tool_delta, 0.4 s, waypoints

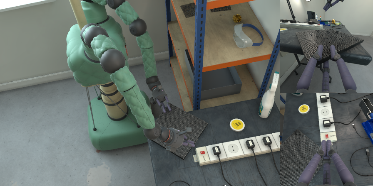R 82 1332 657, 71 71 4, 40 -36 -84, 2. L -27 1461 937, 33 0 -95, -82 -50 -28, 24. Camera 1474, -10 80 59, 99 12 0

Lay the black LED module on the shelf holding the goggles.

R500500500500500500498 L520513491500500500476
